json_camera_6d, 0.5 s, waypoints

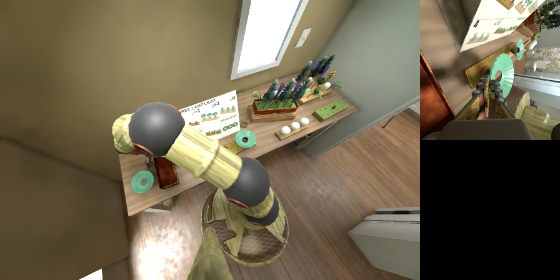R -161 79 782, 74 21 64, 65 -44 -62, 3. Base. Camera 896, 1 -48 -88
{"arm": {"position": [-0.161, 0.079, 0.782], "rotation": [-0.154, -0.871, 0.467, 0.651, -0.444, -0.615], "gripper": 0.003}, "base": [0.000, 0.000, 0.000]}

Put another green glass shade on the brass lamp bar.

{"arm": {"position": [-0.119, 0.086, 0.804], "rotation": [-0.047, -0.879, 0.474, 0.655, -0.386, -0.650], "gripper": 0.000}, "base": [0.000, 0.000, 0.000]}
